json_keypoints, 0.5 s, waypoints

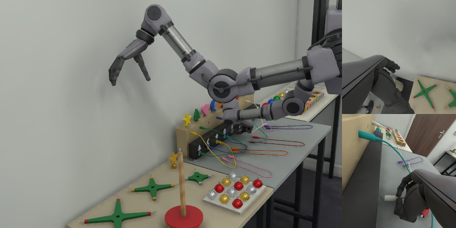R 439 -476 18, 16 -14 -98, -73 -68 -2, 0, tips 15 36 108, 21 51 109, 5 44 67, -12 42 60, -27 39 54. L 694 237 497, -6 9 -99, -86 -51 0, 96, tips 15 12 123, 26 -105 124, 5 -106 125, -16 -106 122, -40 -102 103. Base. Camera 128 1345 806, 34 -88 -34, -94 -34 -6
{"right": {"points": [419.9, -458.9, 135.3, 446.7, -469.5, 18.4, 432.1, -483.1, 18.0], "thumb": [14.7, 36.5, 108.1], "index": [21.2, 50.8, 108.9], "middle": [5.0, 44.3, 67.3], "ring": [-11.6, 41.5, 59.9], "little": [-27.5, 39.2, 54.1]}, "left": {"points": [700.8, 226.8, 616.4, 644.1, 207.5, 497.3, 743.6, 267.1, 496.8], "thumb": [15.0, 12.0, 123.1], "index": [25.9, -105.4, 124.4], "middle": [5.0, -106.2, 125.3], "ring": [-16.1, -106.3, 121.7], "little": [-39.7, -102.0, 103.2]}, "base": [0.0, 0.0, 0.000]}

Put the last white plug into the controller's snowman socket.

{"right": {"points": [420.5, -459.4, 132.9, 447.3, -469.3, 15.9, 432.9, -483.1, 15.5], "thumb": [16.4, 40.7, 106.1], "index": [21.2, 46.4, 106.4], "middle": [5.0, 43.5, 66.9], "ring": [-11.5, 41.4, 59.4], "little": [-27.3, 38.8, 53.8]}, "left": {"points": [700.8, 226.8, 616.3, 644.0, 207.5, 497.3, 743.5, 267.1, 496.7]}, "base": [-0.2, 0.0, 0.000]}
